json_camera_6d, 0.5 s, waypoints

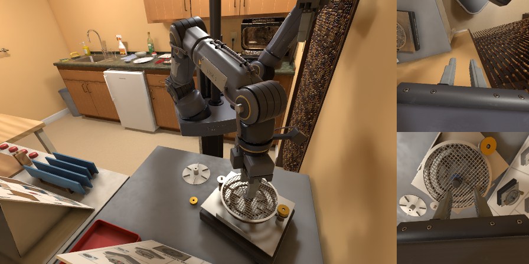R 122 132 448, 6 83 56, 10 55 -83, 38. L 318 -289 549, 7 83 56, 64 -47 62, 24. Base. Camera 539, -6 -83 -56
{"right": {"position": [0.122, 0.132, 0.448], "rotation": [0.993, -0.107, 0.054, 0.104, 0.553, -0.827], "gripper": 0.038}, "left": {"position": [0.318, -0.289, 0.549], "rotation": [-0.769, -0.316, 0.555, 0.635, -0.467, 0.615], "gripper": 0.024}, "base": [0.000, 0.000, 0.000]}

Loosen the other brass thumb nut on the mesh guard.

{"right": {"position": [0.203, 0.147, 0.407], "rotation": [0.962, 0.097, -0.255, -0.265, 0.551, -0.791], "gripper": 0.038}, "left": {"position": [0.318, -0.289, 0.549], "rotation": [-0.769, -0.317, 0.555, 0.635, -0.467, 0.615], "gripper": 0.024}, "base": [0.000, 0.000, 0.000]}
